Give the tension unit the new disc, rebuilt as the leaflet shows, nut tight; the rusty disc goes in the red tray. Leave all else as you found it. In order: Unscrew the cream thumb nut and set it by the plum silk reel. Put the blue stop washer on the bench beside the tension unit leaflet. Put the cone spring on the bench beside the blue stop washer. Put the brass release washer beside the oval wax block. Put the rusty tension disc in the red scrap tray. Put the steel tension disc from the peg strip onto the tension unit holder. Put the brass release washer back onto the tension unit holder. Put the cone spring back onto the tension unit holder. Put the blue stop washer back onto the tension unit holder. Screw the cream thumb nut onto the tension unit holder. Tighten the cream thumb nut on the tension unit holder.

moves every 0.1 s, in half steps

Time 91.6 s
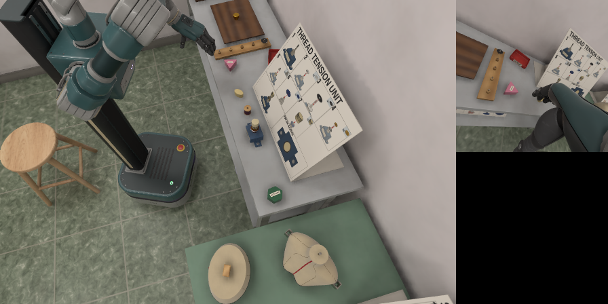C563 R461685449500600501599500483096t515488623i521606624m504606625r487607622l472604602e445599380

R498500500
hold
Ri501500500r500489501l500498501
Ri502500500m501500500r500458494l502476507
Ri502500500m502500500r502437467l506446496
Rm502500500r503450448l507439468
Rl505462455
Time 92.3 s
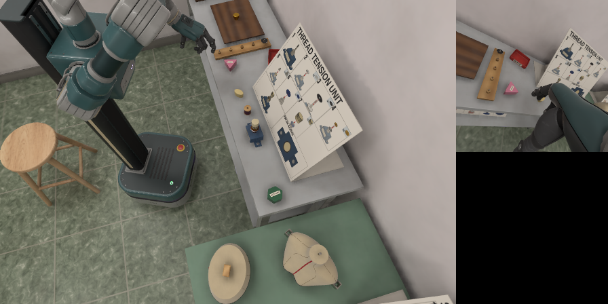C563 R461685449500600501599500483096t515488623i523605624m506606625r489543590l477549597e445599380

Rl501489465
Rl500500486
Rr500501495l501500495
R498494500l501501497
R498480500r500500498l501500499e500482498
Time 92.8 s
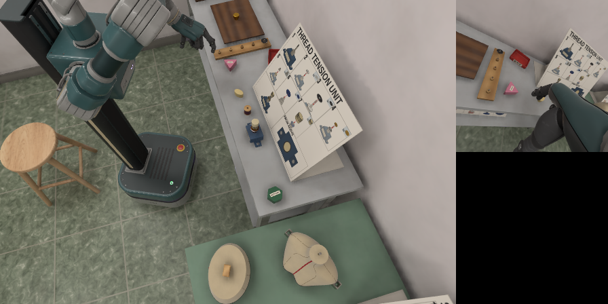C563 R461685449500600501599500483096t515488623i523606624m506606625r490540568l479538562e445599379

R498464500r500500499l500501499e500466500
R498456500e502456500
R498464500e502462501
R498478500e502476501
hold
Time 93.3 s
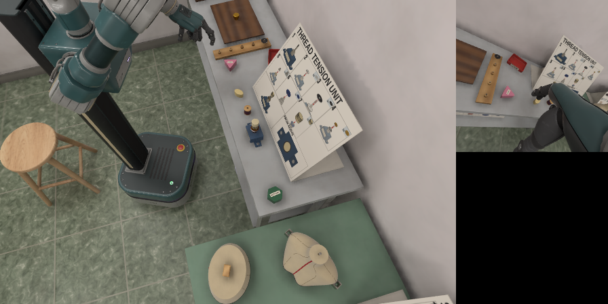C563 R461676449500600501599500483096t515488623i523606624m506606625r490540566l479539560e445590380

R498500500
hold
hold
hold
B499501504
B498502513
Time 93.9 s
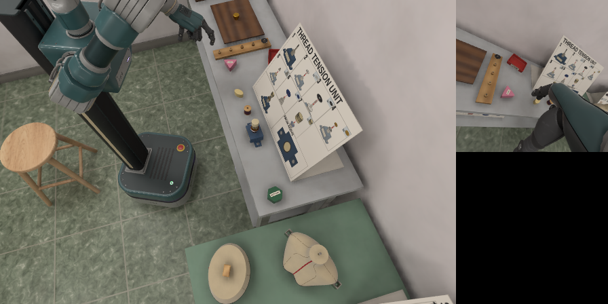C563 R461676449500600501599500483096t515488623i523606624m506606625r490540566l479539560e445590380

B495505527
B492507542
B490509554
B488511563
B486512570
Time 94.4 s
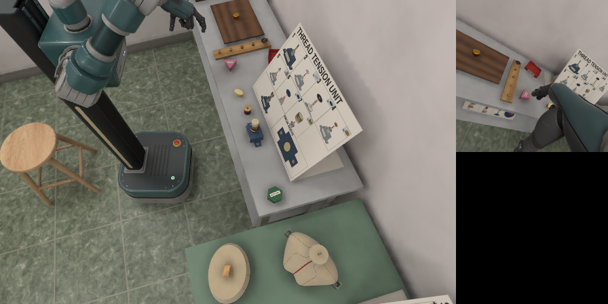C563 R452676464500600501600500497096t515488623i523606624m506606625r490540566l479539560e446590395

B485513576
B485513578
B485513577
B486512574
B487511569
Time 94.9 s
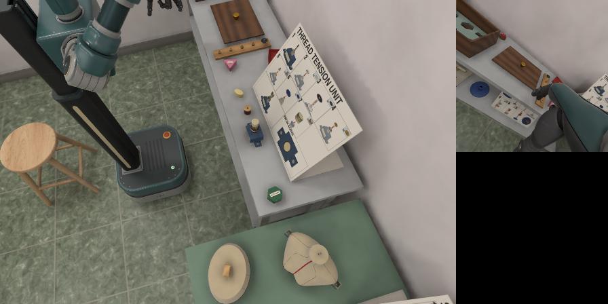C563 R426676493500600501596500527096t515488623i523606624m506606625r490540566l479539560e441590423

B489510561
B490509550
B493507538
B495504525
hold
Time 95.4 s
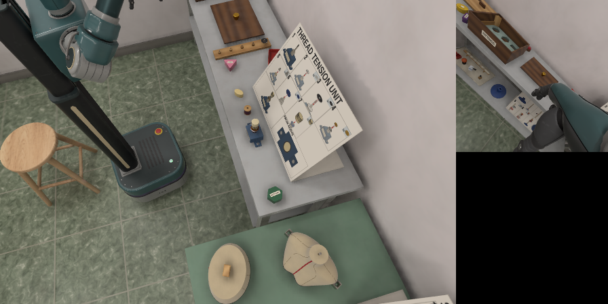C563 R408676505500600500590500543096t515488623i523606624m506606625r490540566l479539560e434590439

hold
hold
hold
hold
R510500483t500502501i500495501m500498500e525510486
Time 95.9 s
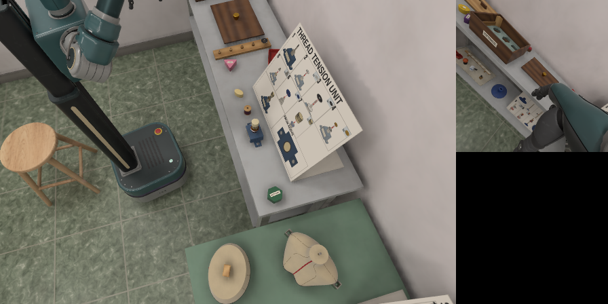C563 R408676505500600501590500543096t515488623i523606624m506606625r490540566l479539560e434590439

R526500463t500507501i500489501m500492500e554524470
R547500439500498500500t500511501i500486501m500488500e582540447
R560502424t500513501i501488500m500488500e580532425
R565502414500498500500t500512500i501489500m500488500
R564502410500496500500t500512500i500489500m500488500
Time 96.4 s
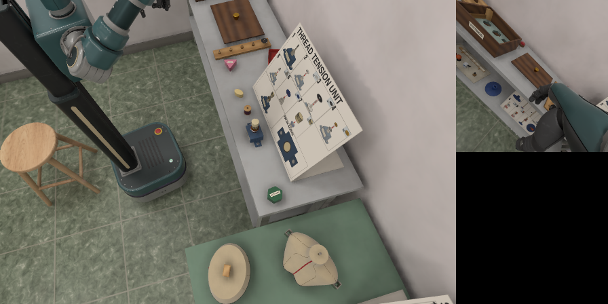C563 R420676489500600501590500544071t515503625i524587626m506591625r490540566l479539560e451596423

R566502410t500512500i500488500m500488500
R568502409t500512500i500490500m500488500
R569502411498498499500t500510500i500495500m500493500e528522363
R567502412498496499500t500503500i500497500m500495500e516528356
R562500419t500502500m500497500
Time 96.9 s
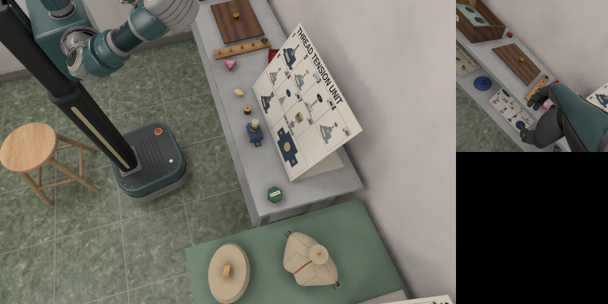C563 R439677465500600501588500547042t515518625i524574626m506576625r490540566l479539560e460602388

R542500446t500502500i500497500
Rt501513498i499493499m500494499r500500498l500500498
Rt500503500i500499500m500498500r500500499l500500499
Rt500498500i500502500m500501500r499500500
Rr500500501l500500501
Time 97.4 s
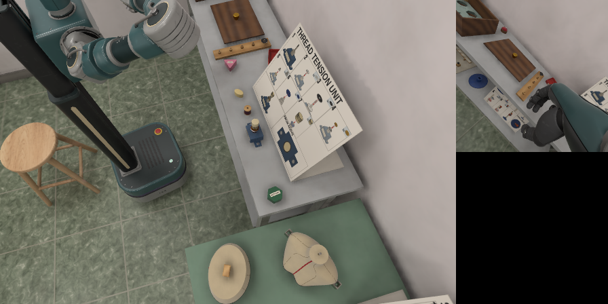C563 R444677458500600500588500547033t515523624i524571625m506572625r490540565l479539559e460606376

R500498498500500500500i500502500
R498498499
R496500501
R494502501501502504500
R492504500500504508500
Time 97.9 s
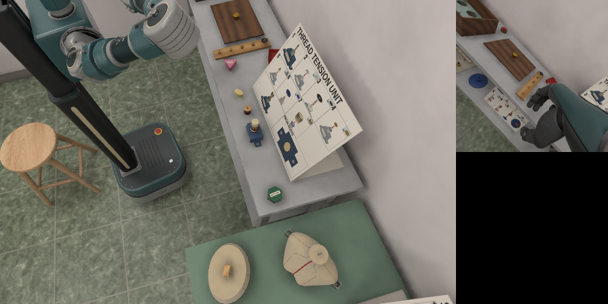C563 R444677458499600500588501547038t515520624i524573625m506574625r490540566l479539560e460606376

R487508499501508514500
R483510498503510520500
R479512499505514528500e503516481
R475512500506518533500e503516479
R469512499506522540500e505522478
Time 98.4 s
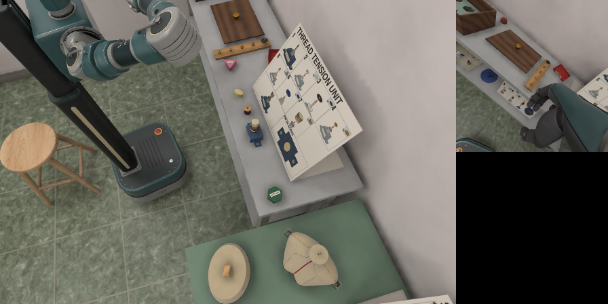C563 R439680457478597505591518537038t515520624i524573625m506574625r490540566l479539560e461609373

R463510501507526544500e506528476
R462506503508530550500e506532474
R459500508509534555500e505534470
R460492512509538562500e504536466
R461484516508542566500e504542464
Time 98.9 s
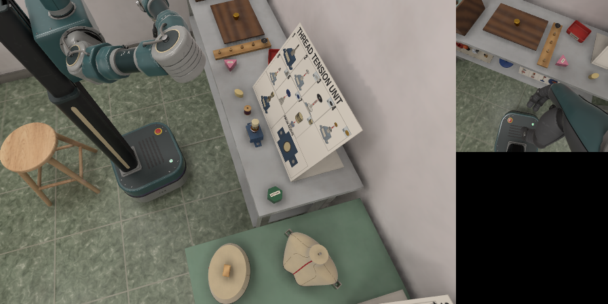C563 R428680459440577524580558515038t515520624i524573625m506574625r490540566l479539560e463617366

R466474521509546572500e501546461
R473462525510550576500e496544458
R484452529509556578500e494544458
R501444531508560583500e491546455
R520438532507562589500e487546456
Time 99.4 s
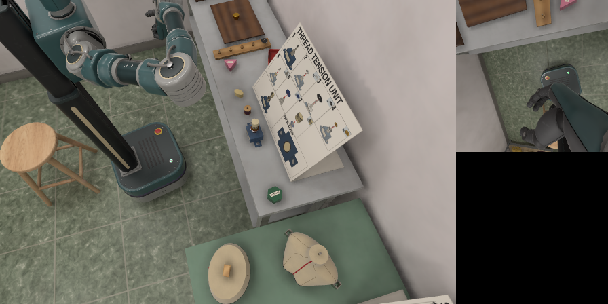C563 R423668467426523563526596496038t515520624i524573625m506574625r490540566l479539560e462628357

R543434531506564591500e484546452
R564432527506566593500e480546453
R589436519505568598500e476544452
R611446508504570602500
R632458494505570604500
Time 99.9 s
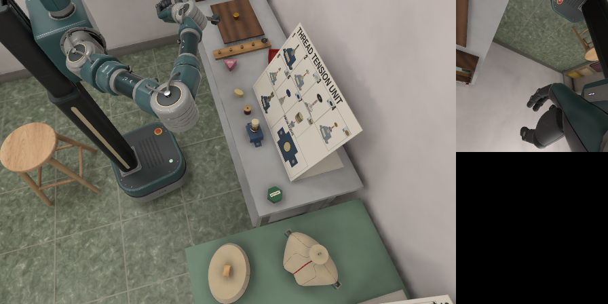C563 R445649474481473594443581511038t515520624i524573625m506574625r490540566l479539560e457638345

R647474478505570604500
R659492459507570605500
R662512440507570605500e455526449
R659532420510568607500e454520454
R648548406511566604500
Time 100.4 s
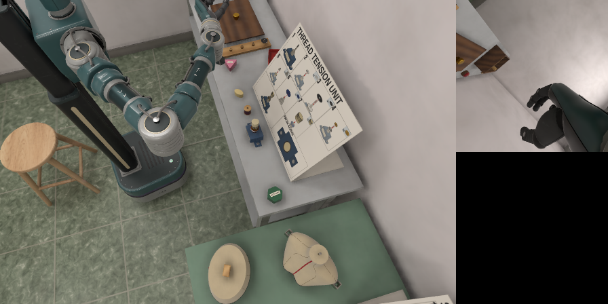C563 R490650460561490578422505562038t515520624i524573625m506574625r490540566l479539560e447646333

R624552408512562600500
R583536434514554591500
R539516474513542585500
R506510499507532581500
R492512492502530576500e500492498
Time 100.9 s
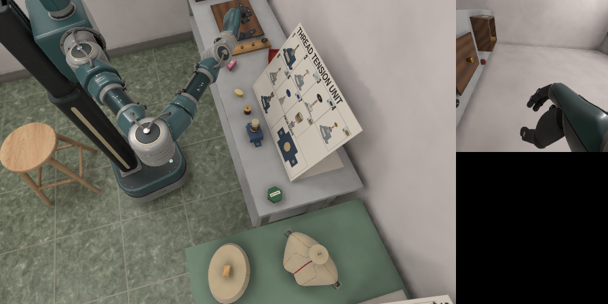C563 R510660445577539550471453583038t515520624i524573625m506574625r490540566l479539560e442647329

R494522460496536569500
R503526427492542560500
R506522408490544552500
R499522403492542549500
R487522406491540547500
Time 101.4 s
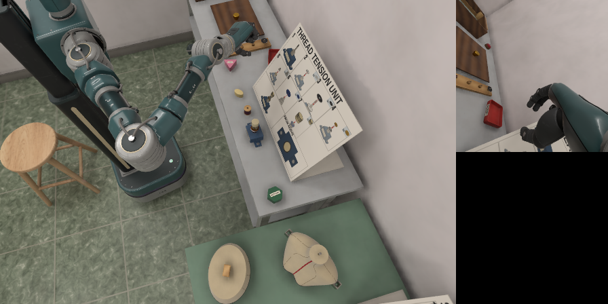C563 R509668428556580524529454584038t515520624i524573625m506574625r490540566l479539560e435647324

R479520413492538543500
R472518420494534541500
R468514430493530539500
R466510436494528534500
R464508445495524530500
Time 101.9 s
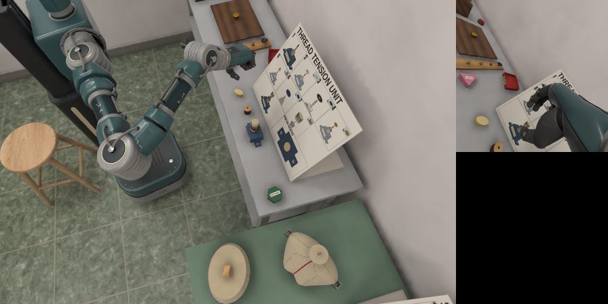C563 R500674404523597506569479569038t515520624i524573625m506574625r490540566l479539560e426648319

R465506451496522526500e473496490
R467506459496518524500e477496489
R471504466497514519500e482498492
R473502476496512517500e486502493
R479500480497508513500e490500494
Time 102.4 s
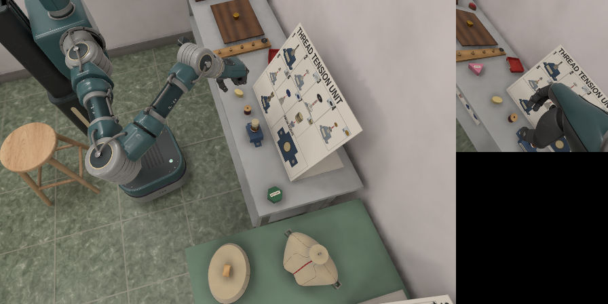C563 R492676393504600501582496557038t515520624i524573625m506574625r490540566l479539560e420647316

R485500489498506509500e493500496
R492500494e495500497
R496500499e498502499
Re498500499
hold
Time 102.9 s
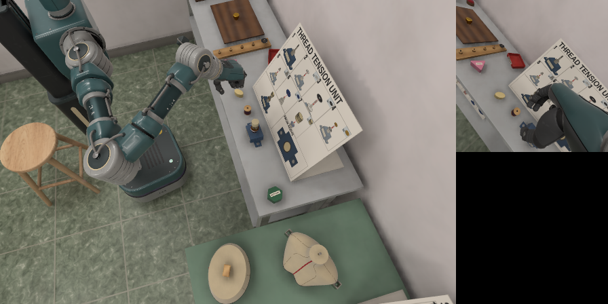C563 R490676391500600500583500555038t515520624i524573625m506574625r490540566l479539560e419647316

hold
hold
hold
R494498501
hold
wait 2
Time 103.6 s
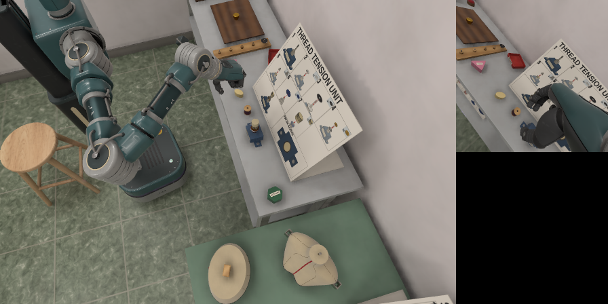C563 R490676391500600500583500555038t515520624i524573625m506574625r490540566l479539560e419647316

R510502489
R525506475
R542512461
R554516450
R563518439
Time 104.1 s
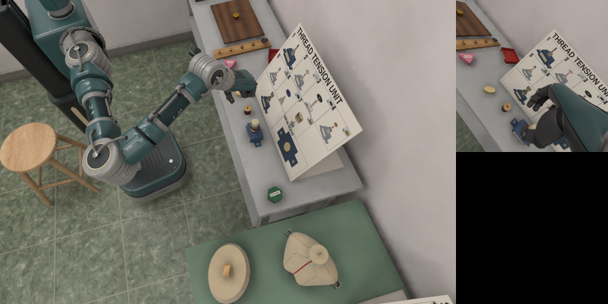C563 R499679382500600500583500555038t515520624i524573625m506574625r490540566l479539560e419647316

R565522439
R555534447
R540546461
R520544479
R504534493
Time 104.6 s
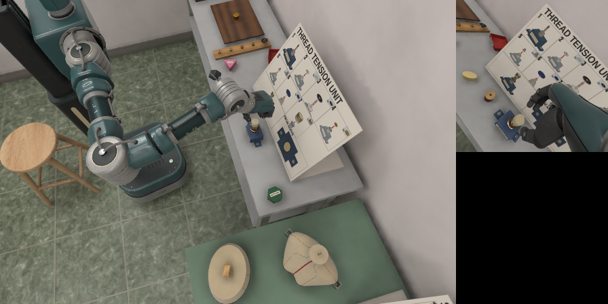C563 R511689371499600500583500555038t515520624i524573625m506574625r490540566l479539560e421647316

R498518500
hold
hold
hold
R496504501500518500500
R497508503500536500500
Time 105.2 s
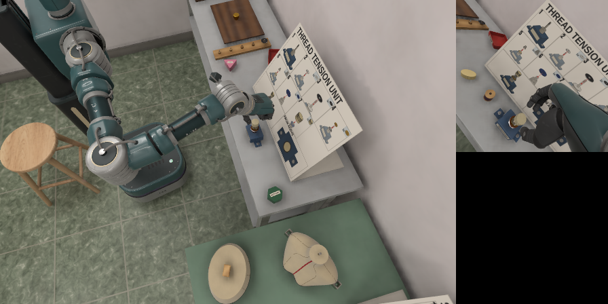C563 R511690371500600500584500554038t515520624i524573625m506574625r490540566l479539560e420647316

R497512503500546498500
R497512505500550498500
R497514503500552500500
R497512505500552500500
R499514502500554500500
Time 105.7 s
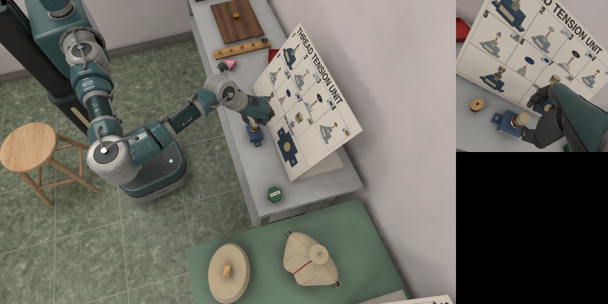C563 R511694371500600500599500514038t515520624i524573625m506574625r490540566l479539560e422647317

R499514502500554500500
R497514503500554500500
R497514503500552500500
R497512505500546500500
R499508502498536500500
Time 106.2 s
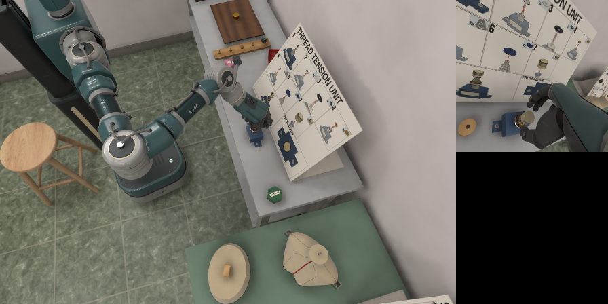C563 R511698372501600500593500463038t515520624i524573625m506574625r490540566l479539560e429647321

R498504500498522500500
hold
hold
hold
R497500503500498500500t500505500i500495500m500495500
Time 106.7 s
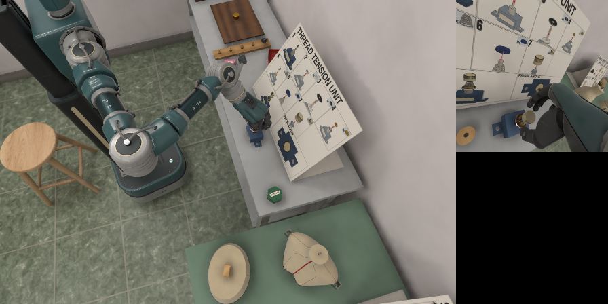C563 R511699372500600499589499454038t515520624i524573625m506574625r490540566l479539560e432648322

hold
R497500503500498500500t500505500i500495500m500495500
Rt500504500i500495500m500495500
R498498500t500504500i500495500m500495500
Rt499504500i500495500m500495500
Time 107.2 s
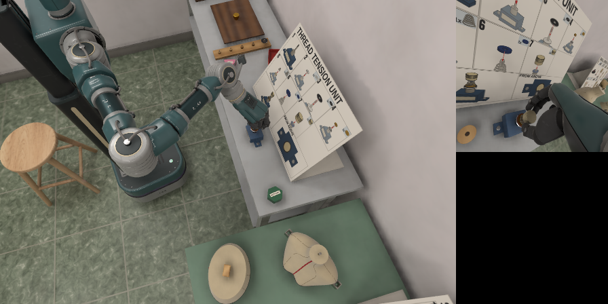C563 R511699372500600500589500455022t516527624i524564625m506565625r490540566l479539560e432648322

Rt499504500i500495500m500495500
Rt500504500i500494500m500495500
R496498501500498500500t501505499i500497499m500497499
Rt502518494i498491497m500492496r500500498l500501498
R497498503500492500500t503530487i497486493m499486492r500500497l501500497
R497498503500480500500t503533485i497483493m499484492l501500497
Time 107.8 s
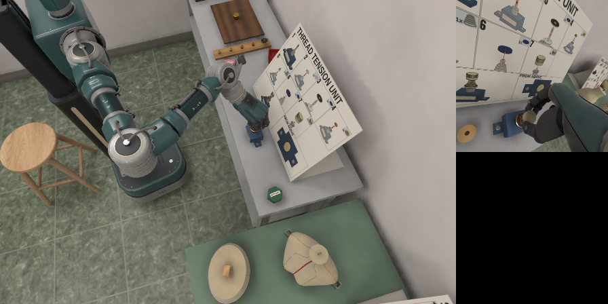C563 R511699372500600500590500456016t516531624i524562626m506562625r490540565l478539558e431648321

R496498501500450500500t503533485i497482493m500483492r500500497l501501497
R496496501500422500500t503532486r500500497l501500498
R498496500500410500500m500483492r500500497l500500498e453498476
R498496500502410500500r500500497l500500498
R496496501501414498500
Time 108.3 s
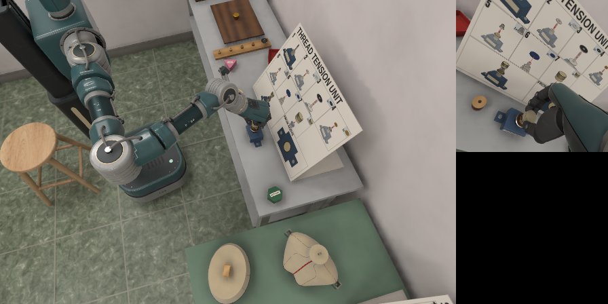C563 R511699372499600499598501520015t515532624i523561625m507562625r490540560l479540554e421647317

R498496500501418498500r500501497l500501498
R498496500500418498500
R499496502500416500500
R498498500500412500500r499501499l500501499
R498498500500408500500
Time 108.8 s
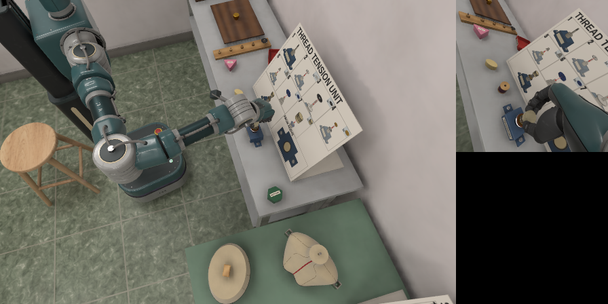C563 R510699372500600499557501582015t516531624i523561625m507562625r490541557l479541552e425647318

R499498502500406500500
R499498502500404500500r500501499
R499498502500404500500
R498498500498404500500
R498498500498406500500e577492561
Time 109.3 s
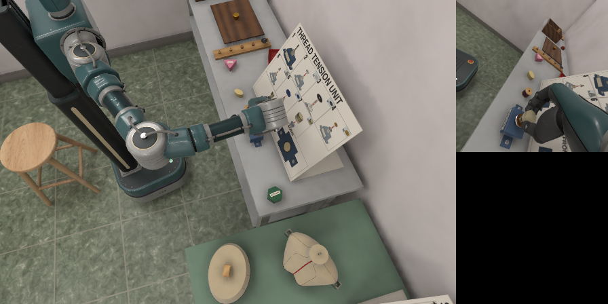C563 R511699372500600500475500597015t516531624i523561625m507562625r490542556l478541551e442650329

R499498502498406500500
R497498503498404500500
R496498501498404500500e557498564
R496498501496408501500
R497498503496418499500
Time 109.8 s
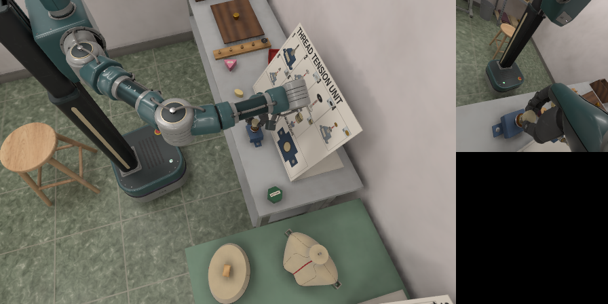C563 R511699372500600501411500546015t517531624i523561625m507562625r490542556l478541551e457648344

R496498501498426500500
R498498500498448500500e516444533
hold
hold
Rt501532485r500501499
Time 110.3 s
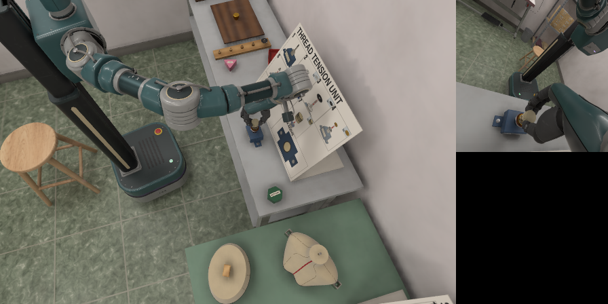C563 R511699372500600501401500511015t517531624i523561625m507562625r490542556l478541551e460640350

Rt500530487i498484494m498485493
R496498501498502500500t500514496i499493498m499493497
R496498501498508500500t501500500i499500500m501500500r500499500
R496498501498518499500t501499500i499501500m501501500
R496498501498530499500t500499500i500502500m501502500
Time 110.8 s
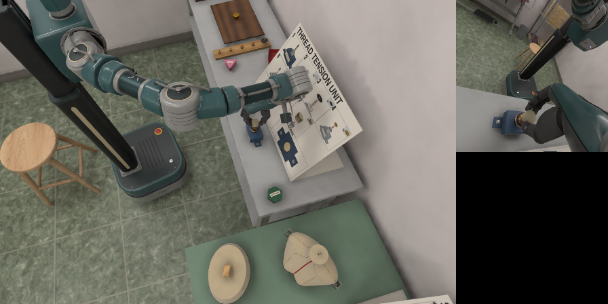C563 R511699372500600500402500520019t517529624i523563626m507563626r490542556l478542551e460640349

R496498501498556500500t500498500i500502500m500502500
R496498499500586500500t500497500i500503500m500504500
R496500499500606498500t499493500i500507500m500507500r500498503l500499501e456510439
R496498499500612500500t499495500r500499506l500498505
R496496499500612500500t499497500i500504500r500499505l500499504
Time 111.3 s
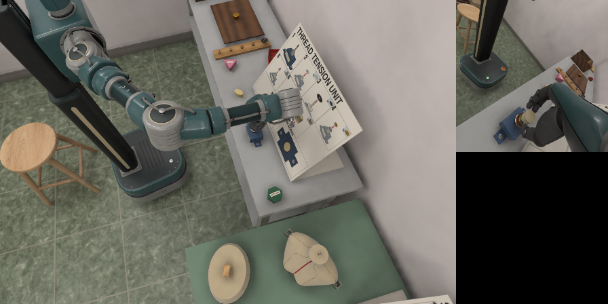C563 R511699372500600499449500586033t516523624i524571626m507571625r490540560l478540554e451643337

R496498499500612498500m499501500l500499503
R496498501501612498500t499500500r500500502l500500502
R496496501501610498500r500500502
R496496501501606498500r500500502l501500502
R497498503501602498500r500500502
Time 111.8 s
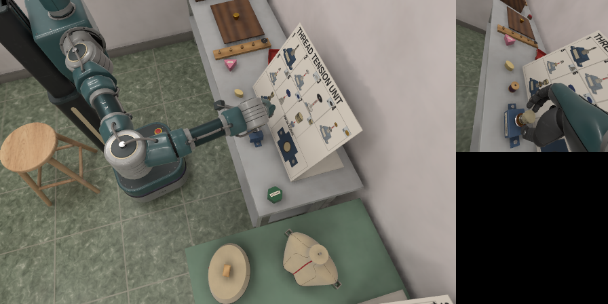C563 R511699372499600499543501590033t515523624i523571626m506571625r490540564l478540558e430648321

R497500503501596498500r500500502l501500502e444520475
R497498503501590498500r500500502
R499498502500586498500
R497498503500586500500
R497498503500586500500
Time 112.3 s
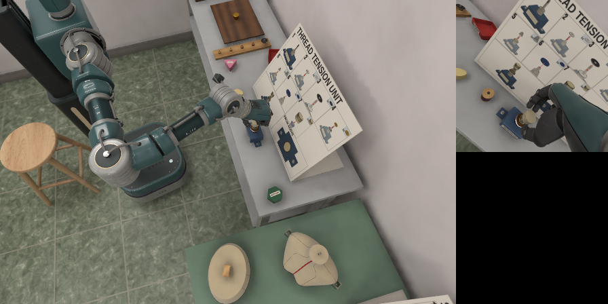C563 R510699372499600500595501531033t515523624i523571626m506571625r490540566l479540559e420650316

R499498502500590498500
R499500502500598500500
R499500502500604500500
R499500502500608500500e576482541
R498500500498612500500
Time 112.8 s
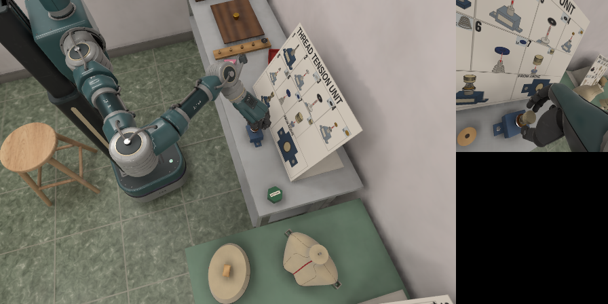C563 R511699372501600501583500444033t515523624i523571626m506571625r490540566l479540559e432647322

R498500500498612500500
R496502501499612502500
R496500501499612502500
R496500501499612502500
R496500501500612502500
